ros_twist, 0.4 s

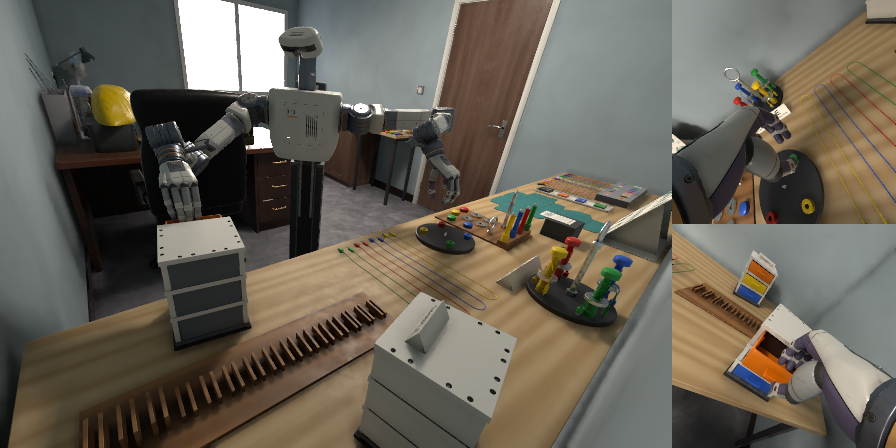R 729 -173 980, 22 19 -96, 78 56 29, 27, tips 15 24 125, 20 67 125, 3 65 125, -13 76 122, -28 78 109. L 434 502 981, 4 2 -100, -73 -68 -4, 30, tips 15 -24 124, 23 -69 125, 6 -69 125, -10 -40 66, -21 -39 60. Base. Camera 1374 176 1314, -90 0 -44, -5 100 8

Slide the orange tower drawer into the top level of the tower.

right_twist: {linear: {x: -0.098, y: -0.060, z: 0.015}, angular: {x: 0.11, y: -0.19, z: -0.04}}
right_gripper: {position: 0.030}
right_thumb: {thumb_x: 0.000, thumb_y: 0.003, thumb_z: -0.001}
right_index: {index_x: 0.000, index_y: 0.000, index_z: 0.000}
right_middle: {middle_x: 0.003, middle_y: 0.002, middle_z: 0.002}
right_ring: {ring_x: 0.000, ring_y: -0.015, ring_z: 0.000}
right_little: {little_x: 0.000, little_y: -0.014, little_z: 0.000}
left_twist: {linear: {x: 0.000, y: 0.000, z: 0.000}, angular: {x: 0.00, y: 0.00, z: 0.00}}
left_gripper: {position: 0.030}
left_thumb: {thumb_x: 0.000, thumb_y: 0.000, thumb_z: 0.000}
left_index: {index_x: 0.000, index_y: 0.000, index_z: 0.000}
left_middle: {middle_x: 0.000, middle_y: 0.000, middle_z: 0.000}
left_ring: {ring_x: 0.000, ring_y: 0.000, ring_z: 0.000}
left_little: {little_x: 0.000, little_y: 0.000, little_z: 0.000}
cmd_vel: {linear: {x: 0.000, y: 0.000}, angular: {z: 0.000}}
